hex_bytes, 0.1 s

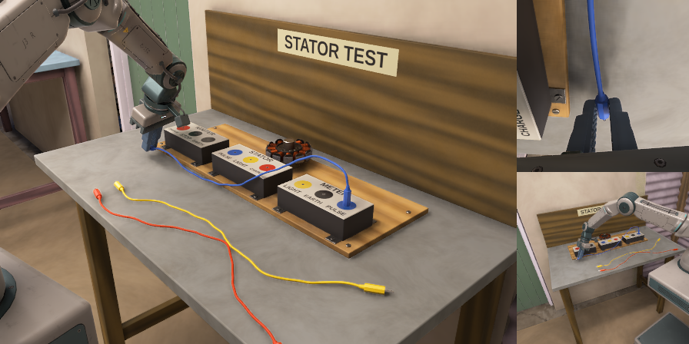R -275 453 1138, -32 90 31, -63 4 -78, 12. Base. Camera 491, -1 43 91, 100 2 0

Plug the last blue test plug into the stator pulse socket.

81A7E874A8398A677BFEF800800800
